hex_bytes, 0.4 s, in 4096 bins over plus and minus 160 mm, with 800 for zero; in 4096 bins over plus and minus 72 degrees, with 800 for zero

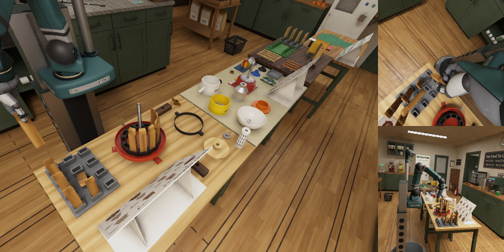R -453 484 433, 49 80 -35, -65 60 46, 0, tips 19 55 117, 23 63 91, 5 64 94. Base. Camera 1585, 10 71 70, 99 -13 0

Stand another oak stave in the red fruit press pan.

4A768F76E7FF565491FF7800800800800800800800800800800800800
